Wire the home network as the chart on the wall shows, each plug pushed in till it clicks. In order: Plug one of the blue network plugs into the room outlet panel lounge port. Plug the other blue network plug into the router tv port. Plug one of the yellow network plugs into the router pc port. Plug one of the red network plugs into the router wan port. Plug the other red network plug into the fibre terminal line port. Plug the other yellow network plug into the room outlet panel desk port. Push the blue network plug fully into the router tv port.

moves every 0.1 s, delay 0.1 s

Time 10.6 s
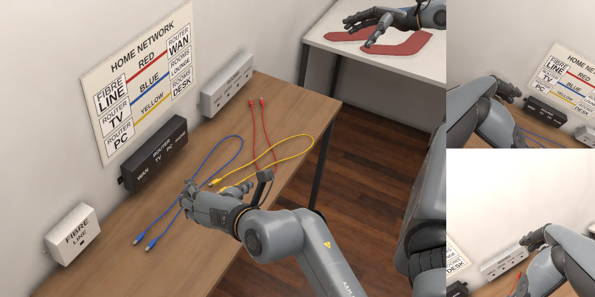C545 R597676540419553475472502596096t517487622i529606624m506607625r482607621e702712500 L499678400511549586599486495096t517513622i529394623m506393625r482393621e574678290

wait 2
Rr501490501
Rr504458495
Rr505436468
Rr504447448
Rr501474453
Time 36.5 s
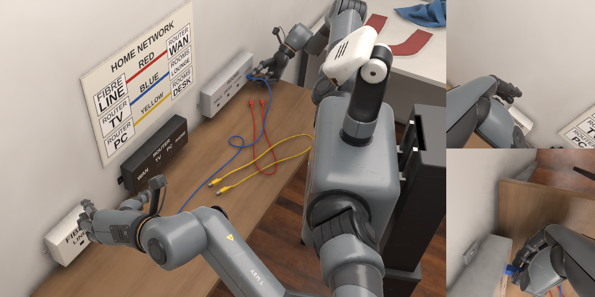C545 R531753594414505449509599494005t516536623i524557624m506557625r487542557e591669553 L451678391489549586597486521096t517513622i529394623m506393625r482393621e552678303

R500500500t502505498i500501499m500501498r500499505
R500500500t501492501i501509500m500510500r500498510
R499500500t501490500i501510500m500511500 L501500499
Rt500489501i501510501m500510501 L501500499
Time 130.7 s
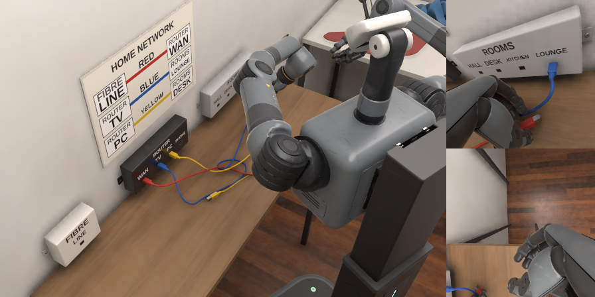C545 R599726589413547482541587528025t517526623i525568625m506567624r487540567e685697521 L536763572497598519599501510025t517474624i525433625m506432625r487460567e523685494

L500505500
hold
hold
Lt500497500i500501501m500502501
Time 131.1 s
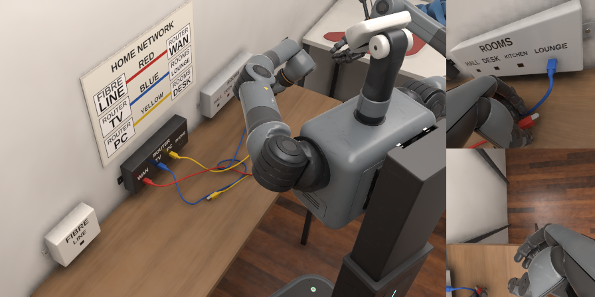C545 R599726589413547482541587528025t517526623i525568625m506567624r487540567e685697521 L536765572496598519599502510024t517474624i525433624m506433624r487460567e522687494

L501503500t500495500i500504501m500504501
Lt500495500i500504500
Lt500495500i499506500m500505500
L502504500t500495500i499507500m500506500
Lt500495500i499506500m500501500
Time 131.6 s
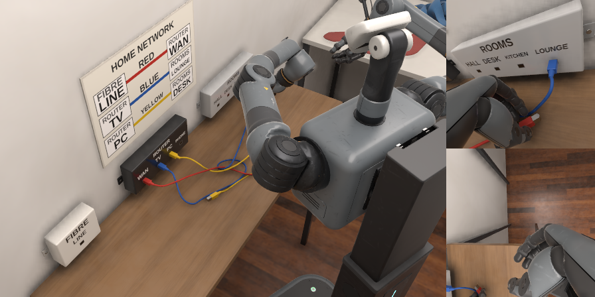C545 R599726589413547482541587529025t517526623i525568625m506567624r487540567e685697521 L536765572496598519599502510015t517468624i525437625m506436625r487460567e522687494

Lt500495500i499508499
Lt500500499i499509499
Lt501494498i499507498m500505499
Lt502484494i499512495m500510497r500500497
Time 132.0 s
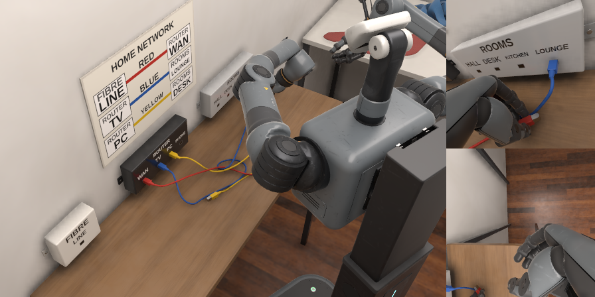C545 R599726589413547482541587529025t517526623i525568625m506567624r487540567e685697521 L536765572496598519599502510011t516466624i525441627m506436625r487460567e522687494

Lt503475490i499516493m500513495
Lt504474490m500513495r500500497
Li499516494m500512495r500500497
Lr500500497
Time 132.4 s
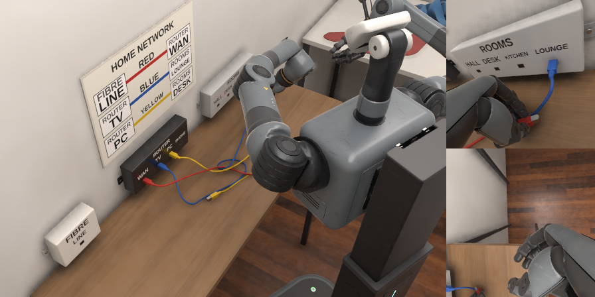C545 R599726589413547482541587528025t517526623i525568625m506567624r487540567e685697521 L536765572496598519599502510006t515463623i524442625m506439624r487460564e522687494

Lr500500497
Lr500500497
hold
Lr500499497
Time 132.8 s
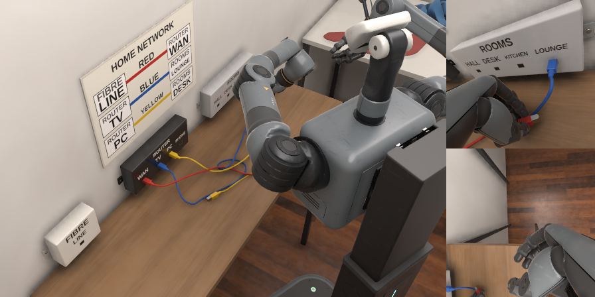C545 R599726589413547482541587528025t517526623i525568625m506567624r487540567e685697521 L536765572496598519599502510006t515462623i525441626m506439624r487460560e522687494

L503500499
L503498498e495501499
L501496494r500499499
R499499499 L500495489
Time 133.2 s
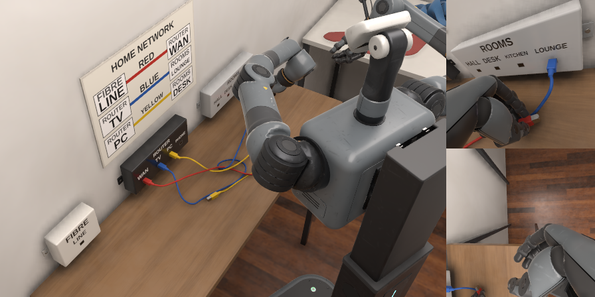C545 R599726589413546482541587528025t517526623i525568625m506567624r487540567e685697521 L537764572496598519599502510005t515462623i525441626m506440624r487459557e520687494

L500496483
L501498481
R500500500 L502501484
L502503488
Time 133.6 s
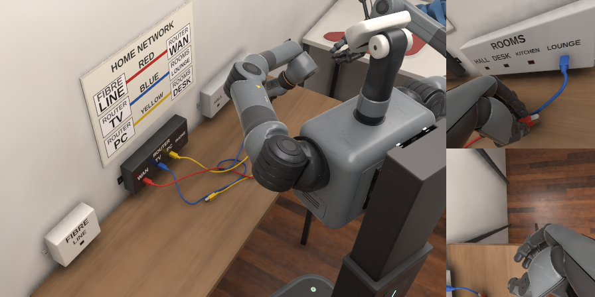C545 R599726589413547482541587528025t517526623i525568625m506567624r487540567e685697521 L537763565497598520600501510005t515462623i525441626m506440624r487458557e515684493

L501503493
L500503497r500499500
Lt503486494i499509496m500506497r500500502
Lt502504500i501495499m500494500r500501505
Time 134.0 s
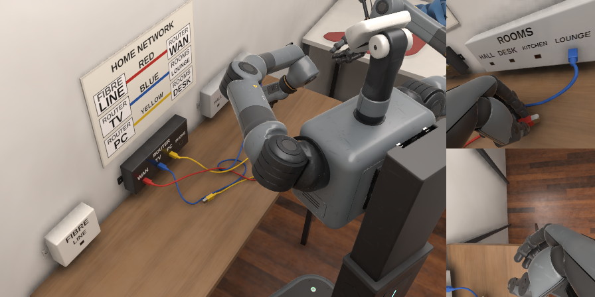C545 R599726589413547482541587528025t517526623i525568625m506567624r487540567e685697521 L537764562497598519599501510005t515462623i525441626m506440624r486458557e514684492

L501500500t501517500i501485499m500486500r500502509
Lt501520501i502484500m500485501r500502507
Li501487500r500501505
Lt500507500i501495500m500496500
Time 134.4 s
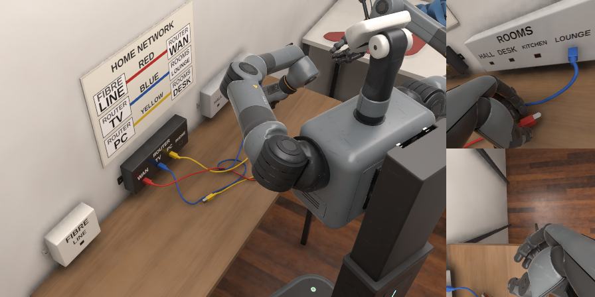C545 R599726589413547482541587528025t517526623i525568625m506567624r487540567e685697521 L538764562497598519599501510035t517478623i526427625m506426625r487460565e514684493

hold
hold
hold
L500499500
L500495500
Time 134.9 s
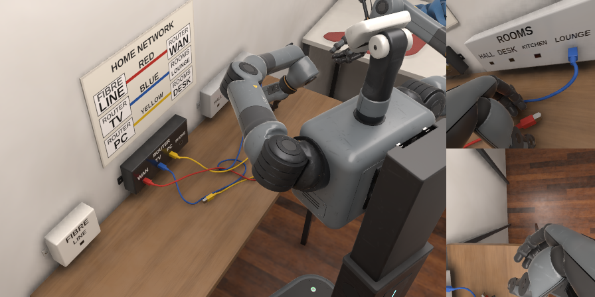C545 R599726589413547482541587528025t517526623i525568625m506567624r487540567e685697521 L538764562497598519599501510041t517482623i526425625m506424624r487460566e514684493

L500491500
L500487499
L502485499501500500500t500497500i500503500m500502500
L506484498502500500500t500495500i499505500m500505500
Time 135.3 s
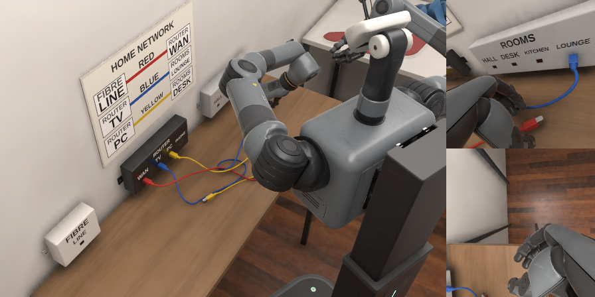C545 R599726589413547482541587528025t517526623i525568625m506567624r487540567e685697521 L538759562497598520599501510040t517481623i526425625m506425624r487460566e513681492

L509483496503500500500i499505500
R501500500 L512485495504500500500t500496500i499505500m500505500
L513487495505500501500t500497500m500504500
L511491496t500501500i500501500m500500501
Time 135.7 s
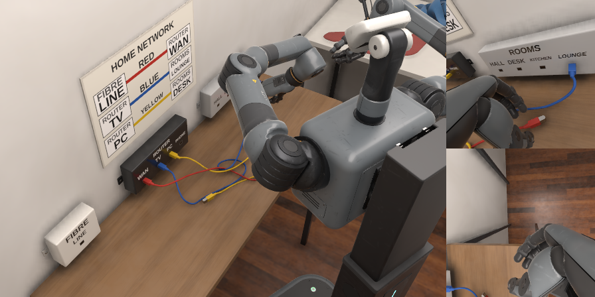C545 R599726589413547482541587528025t517526623i525568625m506567624r487540567e685697521 L543753561496597526599501510029t517476623i525431625m506431624r487460566e513676492

L507495497502500500500t500495499i500504499m500503499r500500499
Lt500499500i500501500m500501500r500500501
L500499499t500497499i500502499m500503499r500499500
Lt501492499i500504499m500505499r500499498
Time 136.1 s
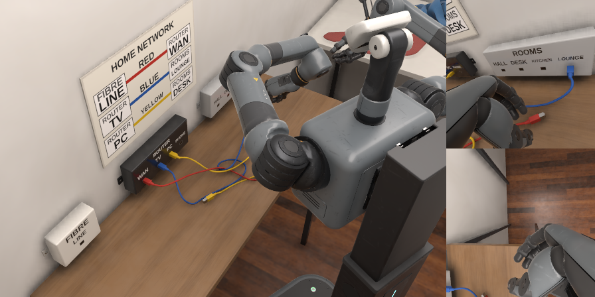C545 R599726589413547482541587528025t517526623i525568625m506567624r487540567e685697521 L545751560496596528599501510025t517474623i525433624m506433624r487460567e513675492

Lt500501500i500500501m500500501r500499500
L499501501t500496500i500502500m500501500r500500499
L496505502499501500500t499504501i500497501m500497501r500501502
L491511504497502500500r500501501
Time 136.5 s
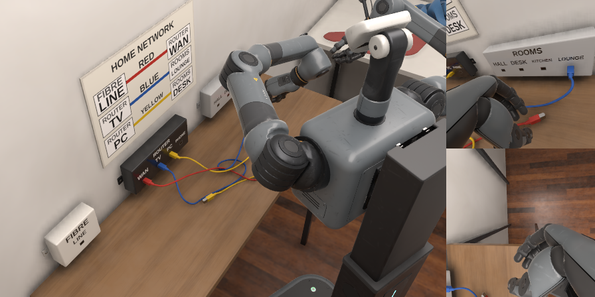C545 R599726589413546482541587528025t517526623i525568625m506567624r487540567e685697521 L544752560496596527600501510020t517471623i525435624m506434624r487459566e513676492

L487516506496504500500
L486518507496504500500
L488518505496504500500
L491517504497503500500
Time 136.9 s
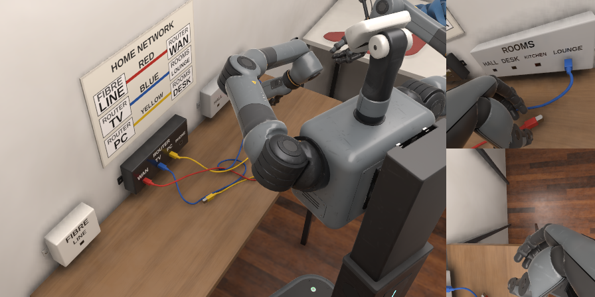C545 R599726589413547482541587528025t517526623i525568625m506567624r487540567e685697521 L538760563497598521600502504025t517474623i525433625m506433625r487460567e512680492

L495514502
L498511500
L500508499
L500506500
